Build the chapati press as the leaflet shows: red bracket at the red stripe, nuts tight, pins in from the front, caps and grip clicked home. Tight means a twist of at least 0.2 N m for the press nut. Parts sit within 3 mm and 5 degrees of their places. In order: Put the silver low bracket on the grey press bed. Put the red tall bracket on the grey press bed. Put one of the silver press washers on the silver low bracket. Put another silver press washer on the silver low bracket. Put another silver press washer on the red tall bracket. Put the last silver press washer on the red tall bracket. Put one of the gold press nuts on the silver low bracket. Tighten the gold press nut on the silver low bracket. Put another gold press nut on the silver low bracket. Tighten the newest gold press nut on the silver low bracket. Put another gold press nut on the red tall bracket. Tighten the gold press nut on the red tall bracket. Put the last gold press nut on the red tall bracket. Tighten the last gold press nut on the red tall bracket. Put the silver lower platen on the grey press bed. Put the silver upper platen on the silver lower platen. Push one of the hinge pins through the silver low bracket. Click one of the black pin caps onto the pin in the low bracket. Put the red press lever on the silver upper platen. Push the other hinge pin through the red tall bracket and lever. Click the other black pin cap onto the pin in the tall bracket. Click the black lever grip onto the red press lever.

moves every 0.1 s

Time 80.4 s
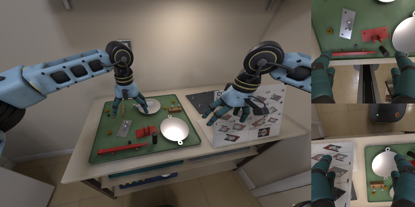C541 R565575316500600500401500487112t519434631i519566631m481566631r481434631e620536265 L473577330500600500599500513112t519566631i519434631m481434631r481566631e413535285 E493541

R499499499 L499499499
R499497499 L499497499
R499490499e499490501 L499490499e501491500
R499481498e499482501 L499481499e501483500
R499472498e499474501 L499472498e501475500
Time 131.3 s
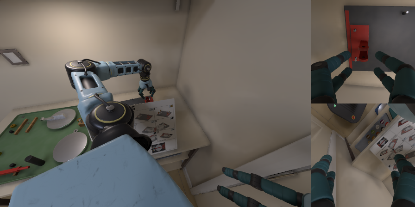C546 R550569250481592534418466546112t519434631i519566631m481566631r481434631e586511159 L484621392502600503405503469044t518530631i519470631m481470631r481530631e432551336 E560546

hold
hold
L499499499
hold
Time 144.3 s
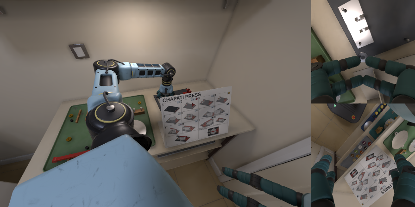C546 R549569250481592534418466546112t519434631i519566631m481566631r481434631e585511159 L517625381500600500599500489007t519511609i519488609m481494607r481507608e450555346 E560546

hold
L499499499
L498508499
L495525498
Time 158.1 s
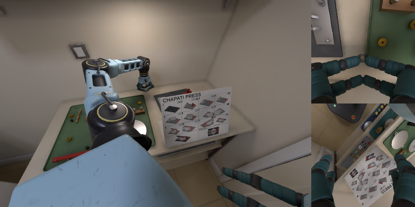C546 R550569250481592534418466546112t519434631i519566631m481566631r481434631e586511159 L480625407500600500405500470006t519510609i519488609m481493608r481506607e442553342 E560546

hold
hold
B504499500
B514496500
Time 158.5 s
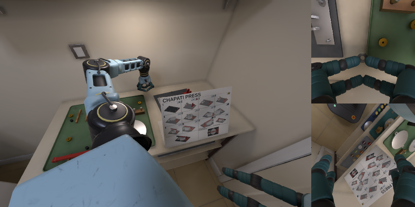C546 R550569250481592534418466546112t519434631i519566631m481566631r481434631e586511159 L481625407500600500405500470006t519510609i519488609m481493608r481506607e442553343 E560546

B528493500
B540490499
B546488499
B544488499
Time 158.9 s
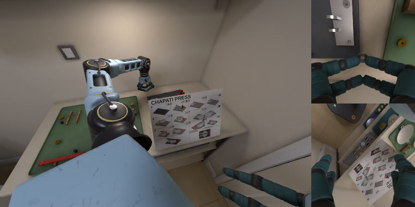C546 R550569250481592534418466546112t519434631i519566631m481566631r481434631e583512158 L481625406500600500405500470006t519510609i519488609m481493608r481506607e439553342 E560546

B535490500
B522494500
hold
L494498497
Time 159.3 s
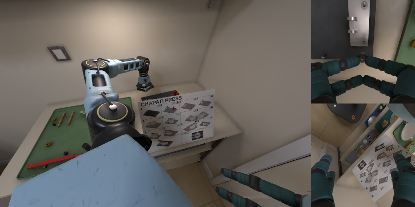C546 R548569250481592534418466546112t519434631i519566631m481566631r481434631e584511159 L479625406500600500405500470006t519510609i519488609m481493608r481506607e440552342 E560546

hold
hold
hold
hold
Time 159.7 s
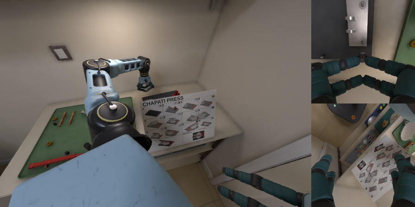C546 R550569250481592534418466546112t519434631i519566631m481566631r481434631e585511159 L481625407500600500405500470006t519510609i519488609m481493608r481506607e442553342 E560546

hold
hold
L498516498
L498533497
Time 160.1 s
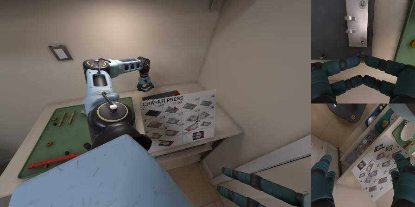C546 R550569250481592534418466546112t519434631i519566631m481566631r481434631e586511159 L481628407500600500405500470006t519510609i519488609m481493608r481506607e442553343 E560546

L499544497501499500500
L499543497
L498534498
L498526498
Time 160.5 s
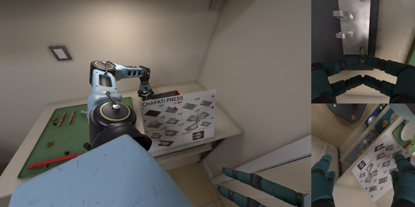C546 R549569250481592534418466546112t519434631i519566631m481566631r481434631e585511159 L480641406500600500405500469006t519510609i519488609m481493608r481506607e445555344 E560546

L499515498
L500507498
hold
hold
hold
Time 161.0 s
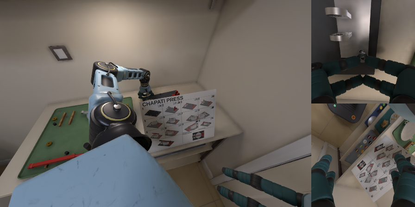C546 R550569250481592534418466546112t519434631i519566631m481566631r481434631e585511159 L480645406500600500405500469006t519510609i519488609m481493608r481506607e447556345 E560546

hold
L500499499
L501500500
L501501500499501500500
L501502499
L500504499
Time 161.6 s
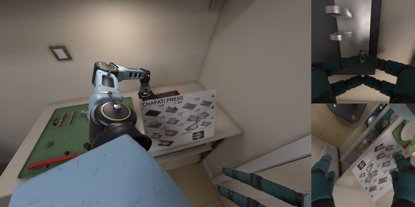C546 R550569250481592534418466546112t519434631i519566631m481566631r481434631e585511159 L480645406500600500405500470006t519510609i519488609m481493608r481506607e448557345 E560546

L500505498
L500505499
L500505499
L500505499
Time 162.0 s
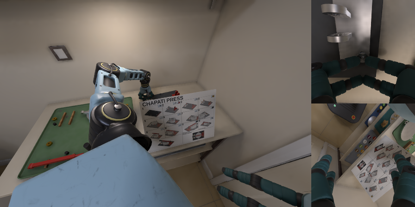C546 R550569250481592534418466546112t519434631i519566631m481566631r481434631e585511159 L480647406500600499405500470006t519510609i519488609m481493608r481506607e449558346 E560546

L500505499
L500505499501500500500
L500506498
L499506498
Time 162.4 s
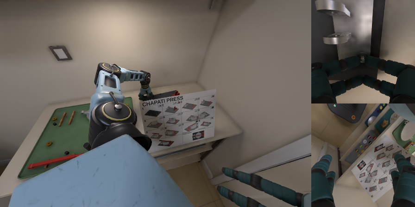C546 R550569250481592534418466546112t519434631i519566631m481566631r481434631e585511159 L480649406500600500405500470006t519510609i519488609m481493608r481506607e449558346 E560546

L499505498
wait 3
Lt500498499i500503498m500501499r500499499
Lt500501500i500501500m500499500r500499500
Lt500502500i500498500m500498500r500502500
Lt500505500i500495500m500496500r500505500
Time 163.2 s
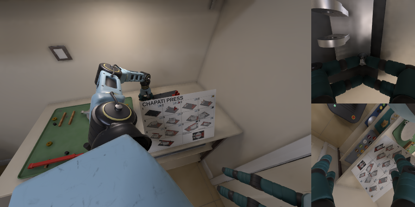C546 R550569250481592534418466546112t519434631i519566631m481566631r481434631e585511159 L480651406500600500405500470007t519511609i519488609m481492608r481507608e450559346 E560546

L500499499t500511500i500489500m500488500r500513500
Lt500513500i500488500m500487501r500513501
Li500489500r500511501
Lt500503500i500492500
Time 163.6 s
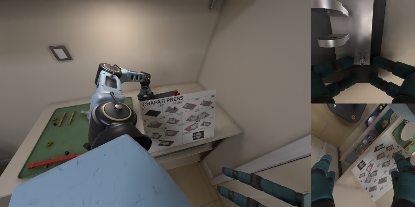C546 R550569250481592534418466546112t519434631i519566631m481566631r481434631e585511159 L480651406500600500405500470030t519523609i519477609m481481609r481519608e450559346 E560546

Lt500499500i500494500
Li500496500
hold
hold
L499481499
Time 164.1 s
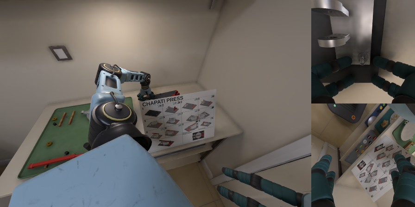C546 R550569250481592534418466546112t519434631i519566631m481566631r481434631e585511159 L480651406500600500405500470031t519522609i519475609m481478609r481522609e450559346 E560546

L499464499
L495449498i500501500
L489447496500499500500i500502500
L473459493499498500500i500503500
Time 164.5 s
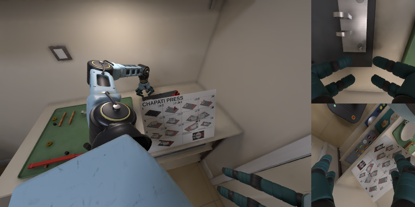C546 R549569250481592534418466546112t519434631i519566631m481566631r481434631e585511159 L478635406500600501405500469030t519522609i519476609m481478609r481522609e444554343 E560546

L457476491499496500500
L442491488499495500500e469489481
L434499486499494500500e469491478
L430502485500494500500
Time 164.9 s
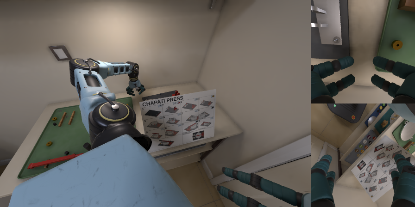C546 R550569250481592534418466546112t519434631i519566631m481566631r481434631e586511159 L460632402500600500407500464028t519522609i519478609m481478609r481522609e434550337 E560546

L430503485500494500500
L430503485500494501500
L430503485499494501500
L430503486500494501500e484497483
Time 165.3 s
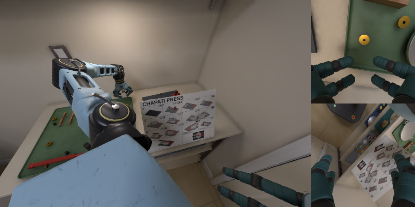C546 R550569250481592534418466546112t519434631i519566631m481566631r481434631e586511159 L437633398500600500409500457028t519522609i519478609m481478609r481522609e426547330 E560546

L433502487500494500500e486500484
L453501490e490502489
L475500494
hold
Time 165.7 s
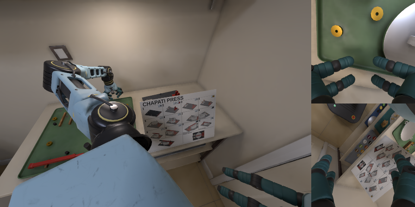C546 R550569250481592534418466546112t519434631i519566631m481566631r481434631e586512159 L422634395501600500411500453028t519522609i519478609m481478609r481522609e422547325 E560546

hold
R501500499
hold
hold
hold
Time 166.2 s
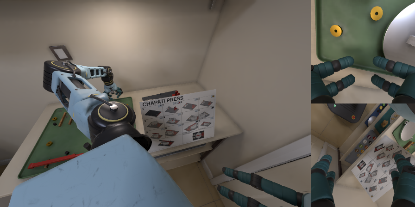C546 R550569250481592534418466546112t519434631i519566631m481566631r481434631e586512159 L422634395500600500411500453028t519522609i519478609m481478609r481522609e422547325 E560546

B496501499
B490502497
B482504496
B475506494
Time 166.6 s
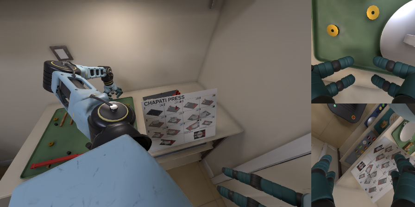C546 R549569250481592534418466546112t519434631i519566631m481566631r481434631e586511159 L421634395500600500411500454028t519522609i519478609m481478609r481522609e422547325 E560546

B468507492
B461509490
B455510489
B449512488
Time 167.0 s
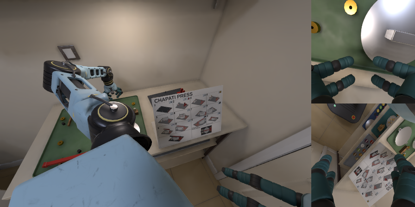C546 R549569250481592534418466546112t519434631i519566631m481566631r481434631e588511160 L421634395500600500411500453028t519522609i519478609m481478609r481522609e423547326 E560546

B444513486
B439514485
B435515484
L499499498 B431516484
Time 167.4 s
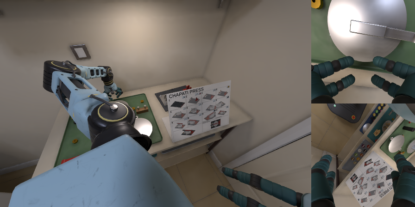C546 R549569250481592534418466546112t519434631i519566631m481566631r481434631e589511161 L422634395500600500411500453028t519522609i519478609m481478609r481522609e424547326 E560546

B429516483
B427517482
B426517482
B426517482
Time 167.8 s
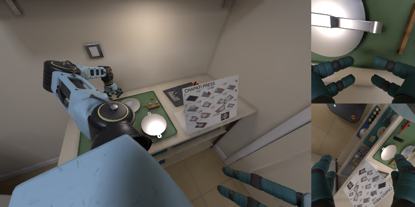C546 R550569250481592534418466546112t519434631i519566631m481566631r481434631e590511161 L422634395500600500411500454028t519522609i519478609m481478609r481522609e425547326 E560546

B427517482
B428517482
B429517483
B432516484
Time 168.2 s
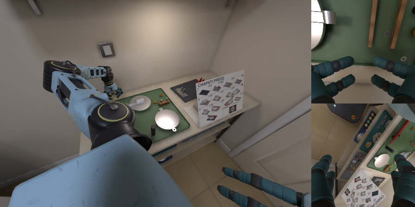C546 R550569250481592534418466546112t519434631i519566631m481566631r481434631e590511161 L422634395500600500411500454028t519522609i519478609m481478609r481522609e425547326 E560546

B436515484
B440514485
B445513486
B451511488
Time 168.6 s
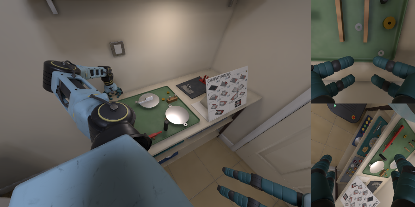C546 R550569250481592534418466546112t519434631i519566631m481566631r481434631e589512161 L422634395500600500411500454028t519522609i519478609m481478609r481522609e425547326 E560546

B457509490
B463508491
B469507492
B476506494
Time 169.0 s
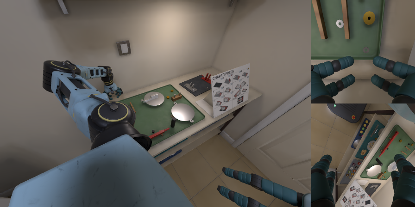C546 R550569250481592534418466546112t519434631i519566631m481566631r481434631e588512160 L422634395500600500411500454028t519522609i519478609m481478609r481522609e424547326 E560546

B484504497
B492502498
hold
hold
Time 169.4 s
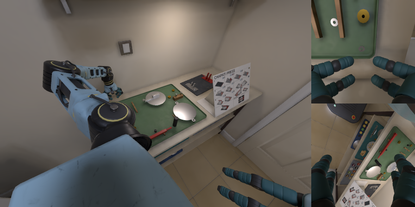C546 R550569250481592534418466546112t519434631i519566631m481566631r481434631e586512159 L422634395500600500411500454028t519522609i519478609m481478609r481522609e422547325 E560546

hold
hold
hold
L497515504
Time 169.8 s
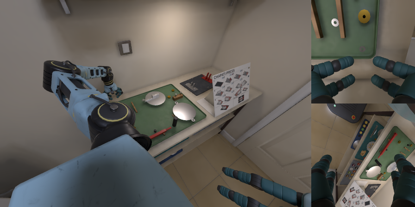C546 R550569250481592534418466546112t519434631i519566631m481566631r481434631e586511159 L422634395500600500411500453028t519522609i519478609m481478609r481522609e422547325 E560546

L496531508
L497542509
L498542506
L499534503
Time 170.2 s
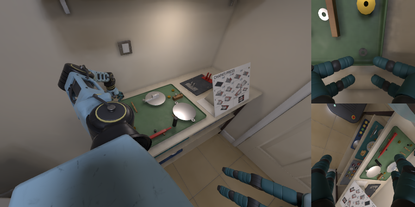C546 R550569250481592534418466546112t519434631i519566631m481566631r481434631e586511159 L421648397501600499411500454028t519522609i519478609m481478609r481522609e427552331 E560546

L499523500
L499512499
hold
hold
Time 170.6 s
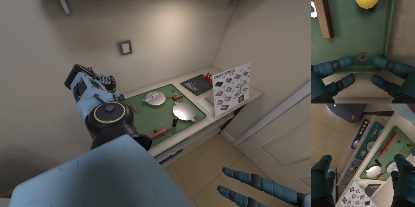C546 R550569250481592534418466546112t519434631i519566631m481566631r481434631e586512159 L421652398500600500411500453028t519522609i519478609m481478609r481522609e431555335 E560546

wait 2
L500500499
L500501499501499500500
L500502499
L500503499
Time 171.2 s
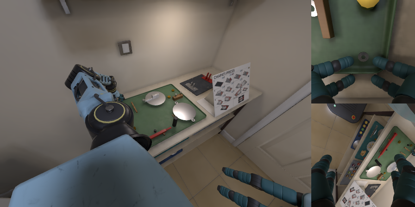C546 R550569250481592534418466546112t519434631i519566631m481566631r481434631e586512159 L421653398500600500412500453028t519522609i519478609m481478609r481522609e431555335 E560546

L500504499
L499498499
hold
hold
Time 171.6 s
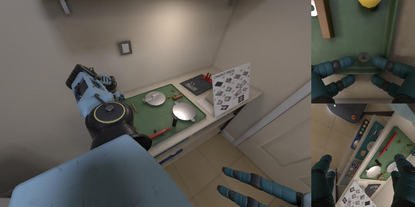C546 R550569250481592534418466546112t519434631i519566631m481566631r481434631e585511159 L421653398500600500412500453027t519522609i519478609m481478609r481522609e431555335 E560546

Lt500501501
L500499498
hold
Lt500495500i500505500m500505500r500495500
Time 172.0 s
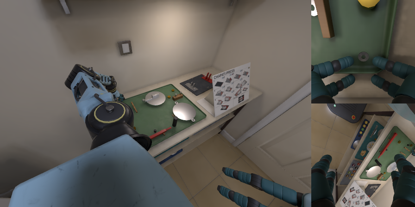C546 R550569250481592534418466546112t519434631i519566631m481566631r481434631e586512159 L421653398500600500412500453028t519522609i519478609m481478609r481522609e431555335 E560546

hold
Lt500495500
Lt500495500i500505500m500505500r500495500
Lt500495500i500505500m500505500r500495500
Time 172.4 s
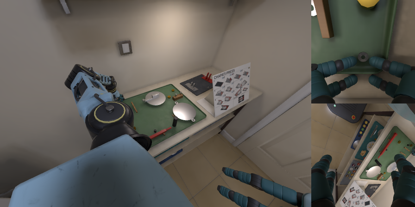C546 R550569250481592534418466546112t519434631i519566631m481566631r481434631e586512159 L421653398500600500412500453017t519516609i519483609m481483609r481517609e431555335 E560546

Lt500495500
Lt500495500i500505500m500505500r500495500
Lt500495500i500505500m500505500r500495500
Lt500495500i500505500m500505500
